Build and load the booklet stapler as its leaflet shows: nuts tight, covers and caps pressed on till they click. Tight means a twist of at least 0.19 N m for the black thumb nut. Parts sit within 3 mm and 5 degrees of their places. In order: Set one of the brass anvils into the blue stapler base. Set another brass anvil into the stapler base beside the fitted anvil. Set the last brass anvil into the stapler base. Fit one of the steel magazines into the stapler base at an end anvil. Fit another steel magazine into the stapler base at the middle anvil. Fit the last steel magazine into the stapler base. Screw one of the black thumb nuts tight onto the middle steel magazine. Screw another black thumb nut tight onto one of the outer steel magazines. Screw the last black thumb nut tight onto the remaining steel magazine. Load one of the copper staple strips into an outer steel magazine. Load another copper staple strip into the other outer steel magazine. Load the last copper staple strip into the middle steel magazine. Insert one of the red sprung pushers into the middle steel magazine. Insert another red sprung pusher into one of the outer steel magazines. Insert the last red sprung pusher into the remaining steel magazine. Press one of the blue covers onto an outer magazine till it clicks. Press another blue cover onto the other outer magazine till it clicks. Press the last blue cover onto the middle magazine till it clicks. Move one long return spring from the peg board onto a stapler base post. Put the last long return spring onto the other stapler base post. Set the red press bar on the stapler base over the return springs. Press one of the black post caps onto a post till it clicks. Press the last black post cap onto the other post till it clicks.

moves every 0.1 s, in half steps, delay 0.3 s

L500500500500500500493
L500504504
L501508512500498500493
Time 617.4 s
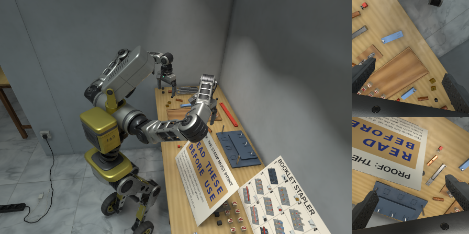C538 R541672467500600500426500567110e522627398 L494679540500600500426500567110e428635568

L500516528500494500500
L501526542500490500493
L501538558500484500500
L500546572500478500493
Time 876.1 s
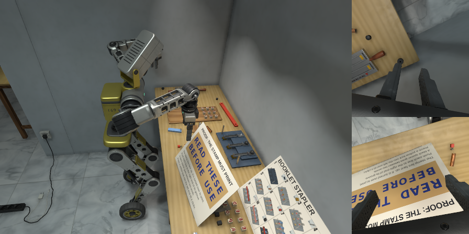C538 R521672443500600500489500599110e460627405 L466691649500600500414500551030e397647632

hold
L505508504500498500520
L512518507500494500500
L521532515500488500500
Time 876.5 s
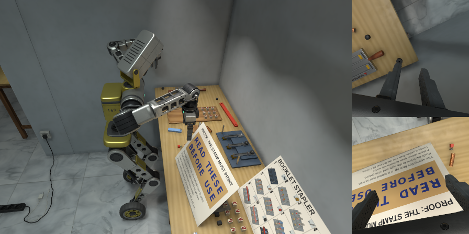C538 R521672444500600500489500599110e461627405 L466690649500600500414500551030e396647632

L532546521500482500500
L539562528500472500500
L542574530500464500500
L541580529500458500500
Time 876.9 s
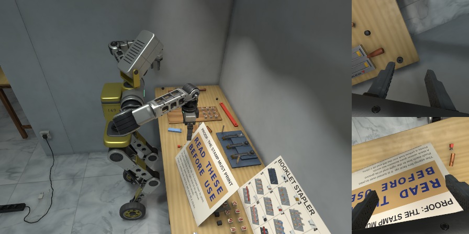C538 R521672444500600500489500599110e461627405 L469696651500600500411500545050e398647634

L539584528500456500500
L533586523501456498500
L527584518501460498500
L518576513500470500500
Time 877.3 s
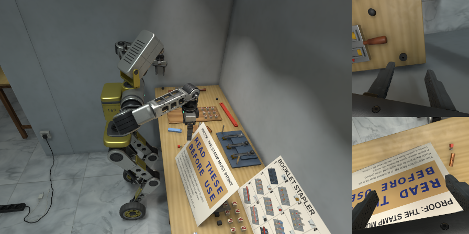C538 R521672444500600500489500599110e461627405 L478712658499600500402500518050e407650640

L512566507500480500500
L505546504501488498500
L502528501501494498500
L500512500
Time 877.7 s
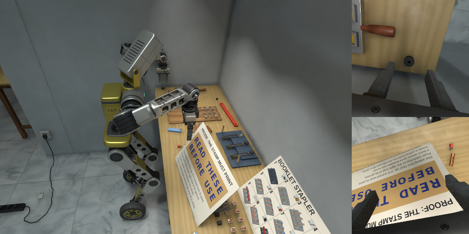C538 R521672444500600500489500599110e461627405 L483730661499600499400499492050e416654645

L500504500
hold
hold
L499506502500500500493
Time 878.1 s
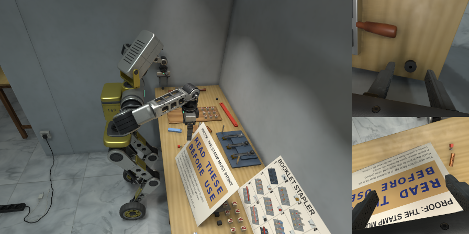C538 R521672444500600500489500599110e461627405 L484736662500600500401500487050e418656646

L498516506
L495530509500500500496
L495540509
L498542506
L499536502
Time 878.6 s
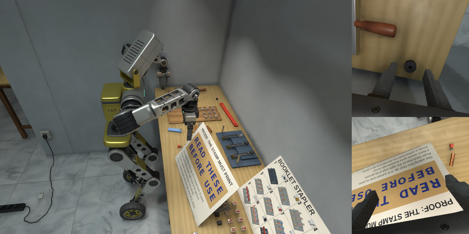C538 R521672444500600500489500599110e461627405 L483738662500600500401500487043e418656646

L499528502
L500518500
L500510500
hold
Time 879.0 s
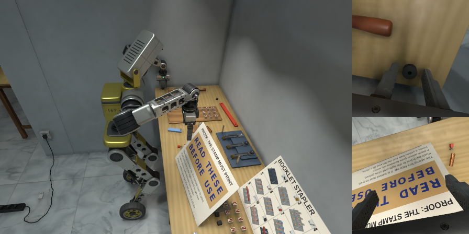C538 R521672444500600500489500599110e461627405 L483746663500600500401500487039e421658647

hold
hold
L500498500500500500493
hold
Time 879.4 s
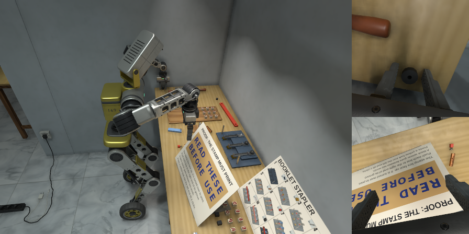C538 R521672444500600500489500599110e461627405 L483749663500600500401500487039e422659648

L500500500
L500500500500500500493
hold
L500500500500500500493
hold
